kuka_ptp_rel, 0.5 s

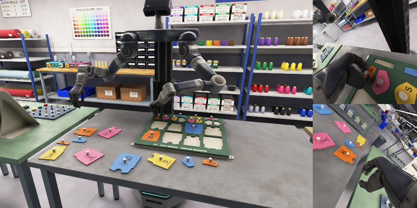R joints 98 51 -82 103 54 -67 -3, 432 -420 121, 0 0 -100, 100 0 0, 22, tips 15 28 124, 23 65 125, 6 66 125, -10 40 66, -22 39 60. L joints 51 50 -106 100 87 -73 -77, 275 51 34, -5 -4 -100, 59 80 -6, 24, tips 15 -26 124, 23 -65 126, 6 -65 125, -10 -39 64, -21 -39 59. Torso joints 665. Base. Camera 1390 342 513, -91 -25 -33, -26 97 -1

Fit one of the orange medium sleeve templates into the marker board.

R: PTP_REL {A1 0.08, A2 -0.02, A3 -0.01, A4 0.02, A5 0.03, A6 0.01, A7 -0.05}
R: GRIP(22.2)
L: PTP_REL {A1 -0.31, A2 1.20, A3 1.83, A4 1.85, A5 0.95, A6 -1.34, A7 2.03}
L: GRIP(35.9)
L: SET_thumb({thumb_x -0.2, thumb_y 3.5, thumb_z 0.2})
L: SET_index({index_x 0.2, index_y -4.1, index_z 0.4})
L: SET_middle({middle_x 0.0, middle_y -3.7, middle_z 0.4})
L: SET_ring({ring_x 0.0, ring_y -1.2, ring_z -0.1})
